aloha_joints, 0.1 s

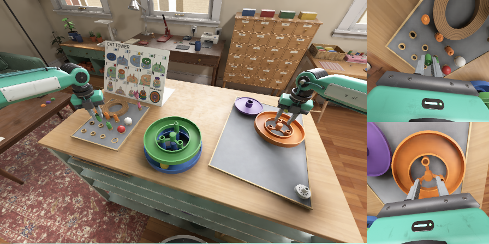R joints 95 61 -104 85 -87 80 -130, 628 -461 72, 1 1 -100, -44 -90 -1, 42. L joints 100 54 -110 87 96 -79 51, 643 395 83, 0 1 -100, 33 -94 -1, 17. Torso joints 626. Base. Camera 137 0 559, 70 0 -71, 0 -100 0
[1.746, 0.949, -1.913, 1.520, 1.673, -1.376, 0.883, 0.16, 1.656, 1.070, -1.807, 1.490, -1.510, 1.397, -2.274, 0.38, 0.626, 0.000, 0.000, 0.000]

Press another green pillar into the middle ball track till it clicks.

[1.805, 0.928, -1.921, 1.618, 1.694, -1.406, 0.958, 0.00, 1.655, 1.070, -1.807, 1.489, -1.510, 1.395, -2.274, 0.38, 0.627, 0.000, 0.000, 0.000]
